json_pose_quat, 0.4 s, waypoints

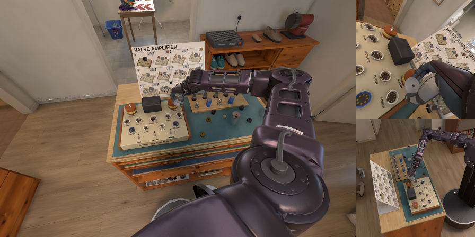R 504 -312 131, 0 -1 -100, 99 11 0, 38, tips 12 14 105, 20 64 105, 5 65 105, -8 35 48, -18 35 43. Base. Head -35 53. Camera 112 -46 614, 50 -34 -80, -57 -82 0
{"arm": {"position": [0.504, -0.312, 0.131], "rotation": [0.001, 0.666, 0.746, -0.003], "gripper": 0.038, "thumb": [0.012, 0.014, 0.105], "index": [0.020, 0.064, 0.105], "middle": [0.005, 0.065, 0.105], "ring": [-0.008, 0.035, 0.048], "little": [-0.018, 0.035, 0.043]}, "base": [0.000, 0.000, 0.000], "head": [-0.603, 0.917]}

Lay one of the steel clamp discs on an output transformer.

{"arm": {"position": [0.588, -0.193, 0.152], "rotation": [0.002, 0.486, 0.874, -0.001], "gripper": 0.024, "thumb": [0.012, 0.022, 0.104], "index": [0.020, 0.063, 0.105], "middle": [0.005, 0.059, 0.104], "ring": [-0.008, 0.035, 0.049]}}
